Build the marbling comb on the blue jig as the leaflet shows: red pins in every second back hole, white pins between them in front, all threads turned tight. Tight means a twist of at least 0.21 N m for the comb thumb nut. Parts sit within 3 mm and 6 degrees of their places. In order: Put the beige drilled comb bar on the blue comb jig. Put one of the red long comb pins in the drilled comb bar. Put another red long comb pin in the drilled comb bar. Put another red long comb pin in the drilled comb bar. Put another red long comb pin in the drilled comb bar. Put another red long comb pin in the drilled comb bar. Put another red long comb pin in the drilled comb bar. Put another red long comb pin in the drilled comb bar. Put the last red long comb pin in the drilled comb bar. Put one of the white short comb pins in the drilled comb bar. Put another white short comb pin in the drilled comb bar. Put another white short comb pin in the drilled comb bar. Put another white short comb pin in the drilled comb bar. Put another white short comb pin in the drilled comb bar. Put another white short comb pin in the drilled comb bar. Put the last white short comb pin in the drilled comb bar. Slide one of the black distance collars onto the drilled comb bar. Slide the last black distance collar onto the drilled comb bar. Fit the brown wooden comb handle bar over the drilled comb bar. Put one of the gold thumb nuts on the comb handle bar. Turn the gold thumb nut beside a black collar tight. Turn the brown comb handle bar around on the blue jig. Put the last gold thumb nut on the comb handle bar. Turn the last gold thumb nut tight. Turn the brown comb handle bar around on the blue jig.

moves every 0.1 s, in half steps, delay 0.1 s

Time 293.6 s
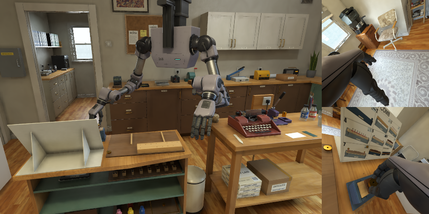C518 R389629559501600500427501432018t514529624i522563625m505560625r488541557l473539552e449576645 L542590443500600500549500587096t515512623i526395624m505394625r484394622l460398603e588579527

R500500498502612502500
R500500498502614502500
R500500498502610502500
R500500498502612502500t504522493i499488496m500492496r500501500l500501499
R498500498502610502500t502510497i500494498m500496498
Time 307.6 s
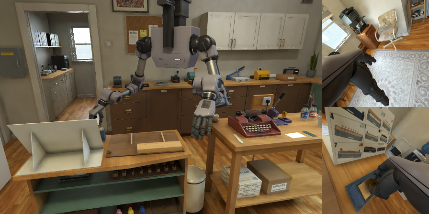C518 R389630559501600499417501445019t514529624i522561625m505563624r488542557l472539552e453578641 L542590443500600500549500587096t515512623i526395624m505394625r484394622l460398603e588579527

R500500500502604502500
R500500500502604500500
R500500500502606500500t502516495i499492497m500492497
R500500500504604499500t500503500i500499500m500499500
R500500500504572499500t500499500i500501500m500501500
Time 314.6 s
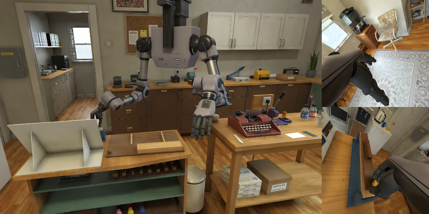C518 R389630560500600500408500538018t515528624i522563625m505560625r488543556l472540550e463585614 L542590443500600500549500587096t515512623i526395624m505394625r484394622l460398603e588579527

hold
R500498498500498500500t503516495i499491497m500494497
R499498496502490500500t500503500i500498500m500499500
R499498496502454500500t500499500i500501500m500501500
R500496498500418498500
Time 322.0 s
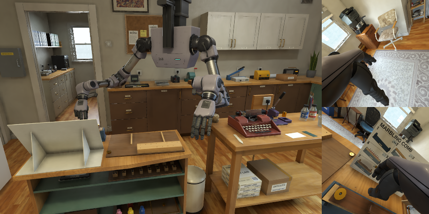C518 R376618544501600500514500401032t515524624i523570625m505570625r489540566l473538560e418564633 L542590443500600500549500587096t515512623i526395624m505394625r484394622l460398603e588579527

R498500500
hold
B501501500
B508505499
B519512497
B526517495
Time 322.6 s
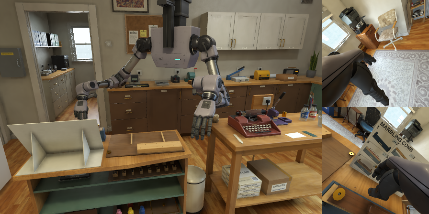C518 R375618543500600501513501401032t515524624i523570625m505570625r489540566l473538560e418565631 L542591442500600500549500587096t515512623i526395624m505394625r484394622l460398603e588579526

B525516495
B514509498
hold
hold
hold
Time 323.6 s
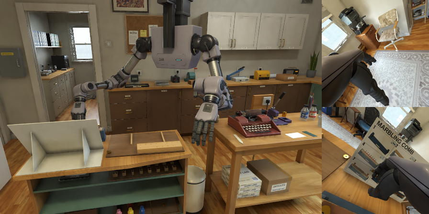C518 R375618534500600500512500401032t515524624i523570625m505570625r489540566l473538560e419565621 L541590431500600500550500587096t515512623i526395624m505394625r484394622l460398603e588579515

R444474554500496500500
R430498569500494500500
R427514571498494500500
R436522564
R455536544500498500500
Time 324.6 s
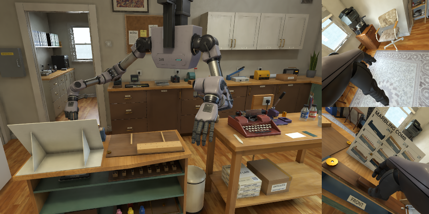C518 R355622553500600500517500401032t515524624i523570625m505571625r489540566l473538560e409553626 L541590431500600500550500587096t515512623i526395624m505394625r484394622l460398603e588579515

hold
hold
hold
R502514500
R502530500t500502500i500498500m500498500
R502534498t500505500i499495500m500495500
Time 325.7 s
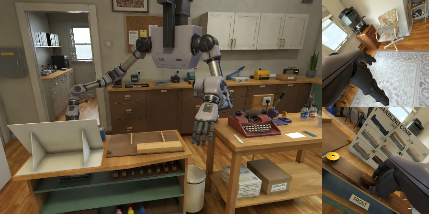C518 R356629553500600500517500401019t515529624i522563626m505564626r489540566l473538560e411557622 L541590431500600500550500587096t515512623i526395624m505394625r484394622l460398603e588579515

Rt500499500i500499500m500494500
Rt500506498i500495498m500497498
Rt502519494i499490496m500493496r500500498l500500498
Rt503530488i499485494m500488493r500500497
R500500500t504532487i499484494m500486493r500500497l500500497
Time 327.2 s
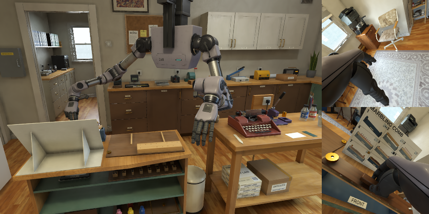C518 R355622553500600500502500400012t515532624i522559625m505559625r488541557l473539553e411552630 L541590431500600500550500587096t515512623i526395624m505394625r484394622l460398603e588579515

hold
hold
R498498500500502500500
R496496501500516500500
R496496501500530500500
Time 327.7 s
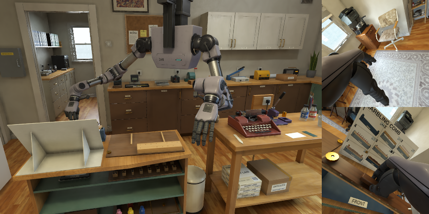C518 R355622553500600500500500400012t515532624i522559625m505559625r488542556l472539551e411552630 L541590431500600500550500587096t515512623i526395624m505394625r484394622l460398603e588579515

R498496500500538500500
R496496499500538500500
R496496499500538500500
R496496499500540500500
R498496498500540502500
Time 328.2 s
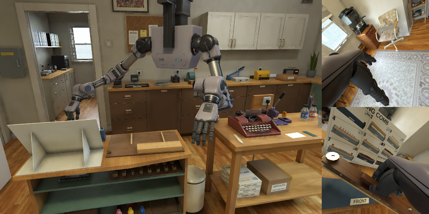C518 R354622553500600500465500406012t515532624i522559625m505559625r488542556l472539551e415554635 L541590431500600500550500587096t515512623i526395624m505394625r484394622l460398603e588579515

R496496499500538502500
R496496499498538500500
R496494499500540500500
R496496499500540500500
R496496499500538500500
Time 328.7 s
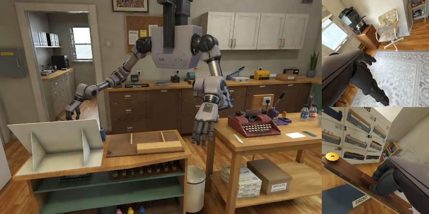C518 R353621553500600500436500423012t515532624i522559625m505559625r488542556l472539551e420559634 L541590431500600500550500587096t515512623i526395624m505394625r484394622l460398603e588579515

R496496499500538500500
R496496499500540502500
R496496499500538502500
R496496499500540500500
R496494499500538500500
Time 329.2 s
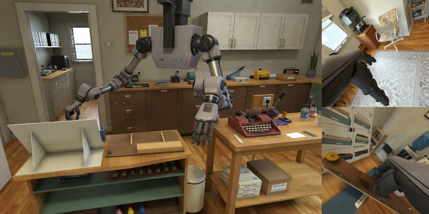C518 R352621553500600500413500450012t515532624i522559625m505559625r488542556l472539551e425565629 L541590431500600500550500587096t515512623i526395624m505394625r484394622l460398603e588579515

R496496499502538500500
R496496499502538500500
R496496499500538500500
R496496501500538500500t505531486r500501500l500501499
R496496499500540500500
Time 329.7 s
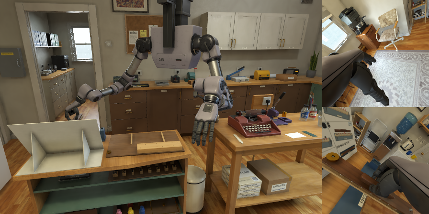C518 R351620553500600500401500484012t515532624i522559625m505559625r488542556l472539551e429571620 L541590430500600500550500587096t515512623i526395624m505394625r484394622l460398603e588579515

R496494499502538500500
R496496499502538500500
R496496499500540500500
R496496499500538500500
R496494499502538500500
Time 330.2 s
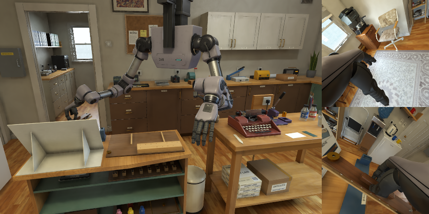C518 R351619553500600500402500521012t515533624i522559625m505559625r488543556l472540551e430575609 L541590431500600500550500587096t515512623i526395624m505394625r484394622l460398603e588579515

R496494499502538500500
R496496499500538500500
R496496499500538500500
R496496499502540500500
R496494499502540500500
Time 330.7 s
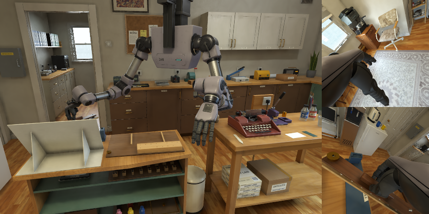C518 R350619552500600500416501554012t515533624i522559625m505559625r488543556l472540551e430575597 L541590431500600500550500587096t515512623i526395624m505394625r484394622l460398603e588579515

R496494499500538502500
R496496499500538500500
R496496499500538500500
R494494499500538500500
R496494501502538500500
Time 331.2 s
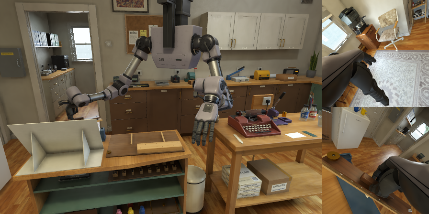C518 R349618552500600500441500580012t516533624i522560625m505559625r488543556l472540551e426572585 L541590431500600500550500587096t515512623i526395624m505394625r484394622l460398603e588579515

R496494499502538500500
R496494499500540500500
R496498499500538500500
R496508501500530500500
R498518498500520500500
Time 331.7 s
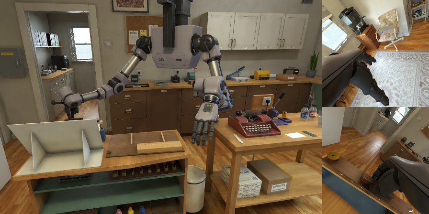C518 R348618552500600500473500596012t516533624i522560625m505559625r488543556l472540551e422566575 L541590431500600500550500587096t515512623i526395624m505394625r484394622l460398603e588579515

R500520500500510500500
R500512500500504500500
R498506500
R498504500
R498502500
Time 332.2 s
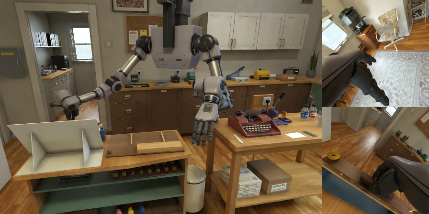C518 R348622552500600500483500598012t516533624i522560625m505559625r488543556l472540551e420563571 L541590431500600500550500587096t515512623i526395624m505394625r484394622l460398603e588579515

R500502500
hold
hold
hold
R498498500
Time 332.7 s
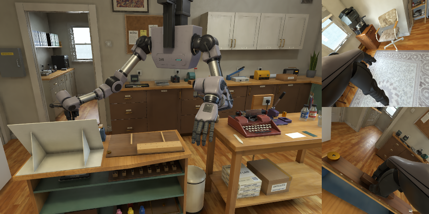C518 R348623552500600500482500598012t516533624i522560625m505559625r488543556l472540551e420563571 L541590431500600500550500587096t515512623i526395624m505394625r484394622l460398603e588579515

R498502498500498500500
R498508498500496502500
R500512498
R500512500502498502500
hold
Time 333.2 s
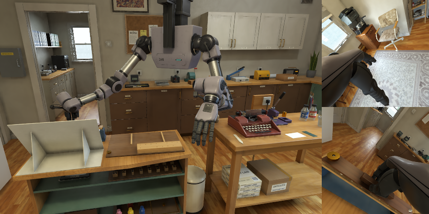C518 R348625552500600500481500598012t516533624i522560625m505559625r488543556l472540551e421563570 L541590431500600500550500587096t515512623i526395624m505394625r484394622l460398603e588579515

R498500498500498500500
hold
hold
hold
hold
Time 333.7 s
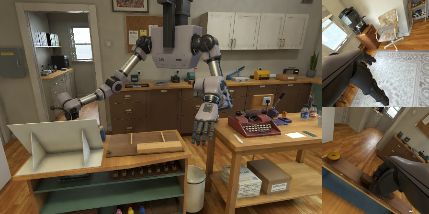C518 R347626552499600501479499598012t516533624i522560625m505559625r488543556l472540551e421563570 L541590431500600500550500587096t515512623i526395624m505394625r484394622l460398603e588579515

hold
Rt503531486
hold
hold
R500500502
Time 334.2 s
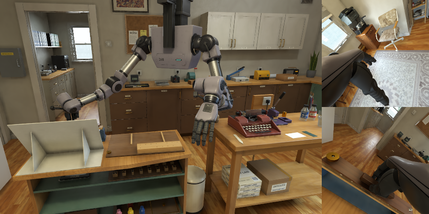C518 R347626552499600501479499598012t515533624i522559625m505560625r488543556l472540551e421563570 L541590431500600500550500587096t515512623i526395624m505394625r484394622l460398603e588579515

R500502502
R498504500
R498506498
R500508498
R502510500
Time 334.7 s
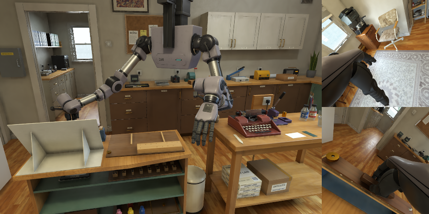C518 R347627552499600501480499598012t515533624i522559625m505560625r488543556l472540551e421563569 L541590431500600500550500587096t515512623i526395624m505394625r484394622l460398603e588579515

R502512500
R502512500
R502512500
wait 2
R502504500498502500500
R502496500
R502490500500502500500
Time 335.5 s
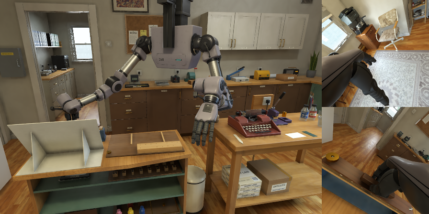C518 R347627552499600500481500598012t514533624i522559625m505560625r488543556l472540551e421563569 L541590431500600500550500587096t515512623i526395624m505394625r484394622l460398603e588579515

R500482498502502500500
R498478498
R496478501500502502500t505530487m500485492
R498486500
hold
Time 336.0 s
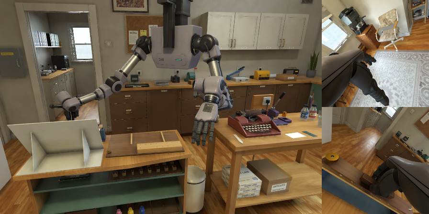C518 R347623552498600501482499598012t515533624i522559625m505560625r488543556l472540551e421563570 L541590431500600500550500587096t515512623i526395624m505394625r484394622l460398603e588579515

hold
hold
hold
hold
hold
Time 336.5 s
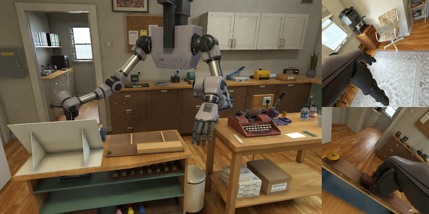C518 R347623552498600501482499598012t515533624i522559625m505559625r488543556l472540551e421563570 L541590431500600500550500587096t515512623i526395624m505394625r484394622l460398603e588579515

R500502500
R500508500500498498500
R500512500
R500512500500498500500
hold
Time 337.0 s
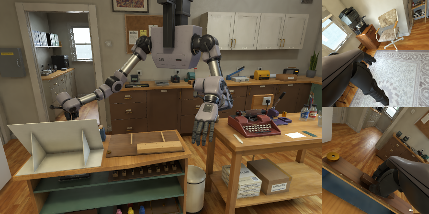C518 R347625552499600501481499598012t515533624i522559625m505559625r488543556l472540551e421563570 L541590431500600500550500587096t515512623i526395624m505394625r484394622l460398603e588579515

hold
R498498500
hold
R500498500
hold
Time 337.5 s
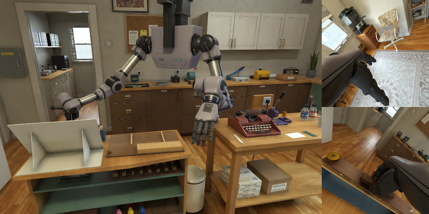C518 R347626552499600501481499598012t515533624i522559625m505559625r488543556l472540551e421563569 L541590431500600500550500587096t515512623i526395624m505394625r484394622l460398603e588579515

hold
hold
hold
hold
hold
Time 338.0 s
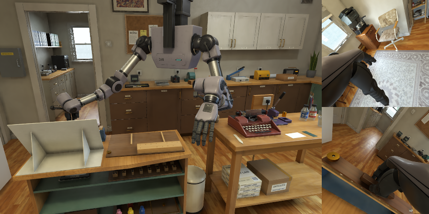C518 R347626552499600501481499598012t515533624i522559625m505559625r488543556l472540551e421563570 L541590431500600500550500587096t515512623i526395624m505394625r484394622l460398603e588579515

R498500500
R498502500
R500502498
R500504498
R498506498
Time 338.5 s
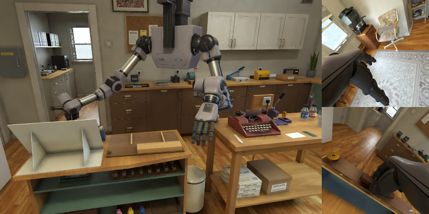C518 R347627552499600501481499598012t515533624i522559625m505559625r488543556l472540551e421563569 L541590431500600500550500587096t515512623i526395624m505394625r484394622l460398603e588579515

R498508500
R500508500
R500506500
R500502500
hold
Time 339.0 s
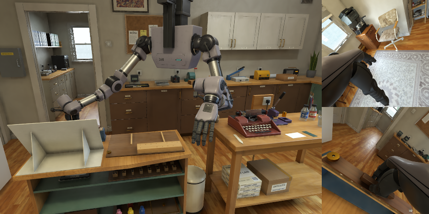C518 R347629552499600501481499598012t515533624i522559625m505559625r488543556l472540551e421562568 L541590431500600500550500587096t515512623i526395624m505394625r484394622l460398603e588579515

hold
R500500500t503524491i499487496m500489495
Rt501508498i500496499m500496499
Rt500499500i500501500m500501500
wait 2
Rt500500499i500501500m500501500
Rt500498500i500503500m500503500
Rt500494500i501507500m500507500r500499503l500499502
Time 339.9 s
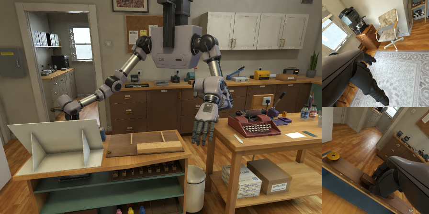C518 R347629552499600501481499598017t515530624i522562626m505562626r488543556l472540551e421562568 L541590431500600500550500587096t515512623i526395624m505394625r484394622l460398603e588579515

Rt500491500i501509499m500509499r500498506l501498505
Rt500490500i501510499m500510499r500497507l501497506
Rt500490500i501510500m500511500r500499505l500498505
Rt500490500i501511500m500511500r500500504l500500504
Rt500492500m500508500
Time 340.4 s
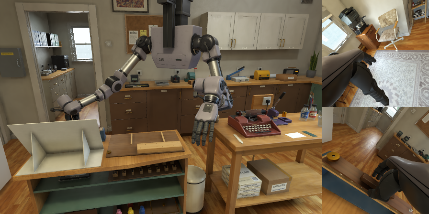C518 R347629552499600501481499598040t515519624i523574625m505574625r489540563l473537557e421562568 L541590431500600500550500587096t515512623i526395624m505394625r484394622l460398603e588579515

Rr500500502l500500502
Ri500502500
hold
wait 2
R500496500t500503500i500498500m500499500
R498476500t500506500i500495500m500495500
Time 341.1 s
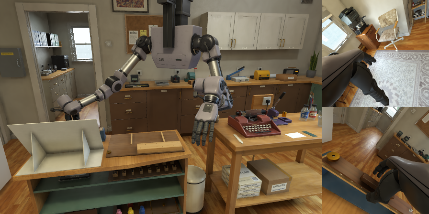C518 R347629552499600501481499598056t515511624i524582625m505582625r489540566l473537560e421562568 L541590431500600500550500587096t515512623i526395624m505394625r484394622l460398603e588579515

R494456503
R480442514t500505500i500495500m500495500
R466436526t500504500i500496500m500496500
R449438537i500498500m500499500
R442446542t501513498i500494499m500494499r500500498l500500498
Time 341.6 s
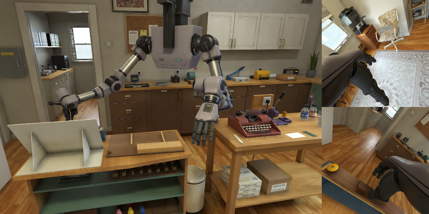C518 R343618555499600501481499598043t515518624i523576625m505576625r489540566l473537560e418562573 L541590430500600500550500587096t515512623i526395624m505394625r484394622l460398603e588578515

R440448543t500501500i500499500m500499500r500499500l500501500
R442454542t500507499i500496499m500496499r500500499l500500499
R457482532t499494501i500502501m500502501r500500501l500500501
R473510521t500496501
R488516510m500502501
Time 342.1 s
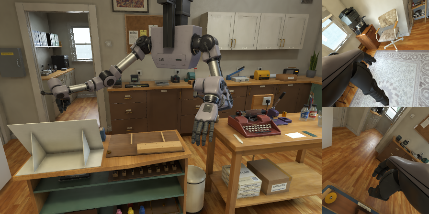C518 R329606565499600501481499598032t515525623i523572625m505572624r489540565l473538559e408553575 L541590431500600500550500587096t515512623i526395624m505394625r484394622l460398603e588579515

hold
hold
hold
hold
B502505498
B507514495
